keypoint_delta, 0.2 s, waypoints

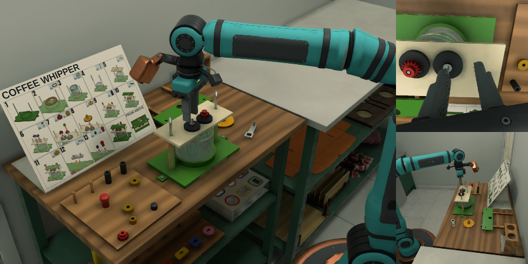R -19 649 1011, 0 100 0, -46 0 -89, 31. Base. Camera 847, 0 58 82, 100 0 0

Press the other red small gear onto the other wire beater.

R465526441500500498500500498
